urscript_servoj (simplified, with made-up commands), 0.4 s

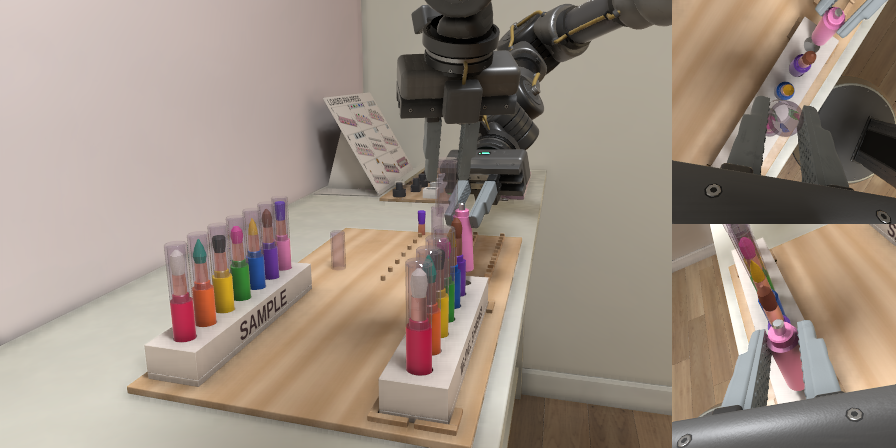R joints 69 59 -111 132 0 -14 -119, 402 -122 135, 32 83 -47, 93 -38 -3, 22. L joints 105 17 -103 123 -53 -4 117, 423 -1 218, 7 -42 -91, -98 -18 0, 23. Torso joints 780. Base. Camera 424 650 315, 18 -95 -24, -98 -18 -4
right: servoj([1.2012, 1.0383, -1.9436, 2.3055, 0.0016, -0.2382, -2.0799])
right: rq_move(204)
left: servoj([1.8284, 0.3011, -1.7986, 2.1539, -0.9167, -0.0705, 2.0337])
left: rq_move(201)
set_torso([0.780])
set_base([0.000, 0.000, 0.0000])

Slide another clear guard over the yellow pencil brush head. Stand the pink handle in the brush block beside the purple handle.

right: servoj([1.1680, 1.0257, -1.9354, 2.2786, 0.0449, -0.1878, -2.1503])
right: rq_move(227)
left: rq_move(208)
set_base([0.000, 0.000, -0.0002])
